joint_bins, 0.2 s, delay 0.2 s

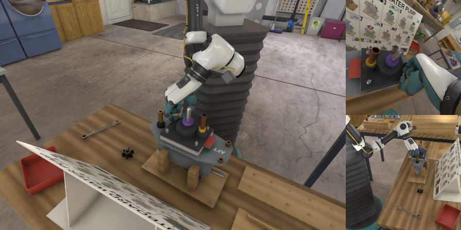R joints 16 1 94 -37 -102 71, 444 -341 192, 0 0 -100, 13 -99 0, 3, tips 17 33 107, 18 59 109, 6 43 74, -10 40 66, -22 39 59. Torso joints 450. Base. Camera 891 -466 562, -77 18 -61, 22 98 1

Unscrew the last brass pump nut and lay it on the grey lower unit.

111 138 154 156 153 76 0 128 134 124 129 123 124 128 128 127 128 127 127 128 128 127 128 128 128 128
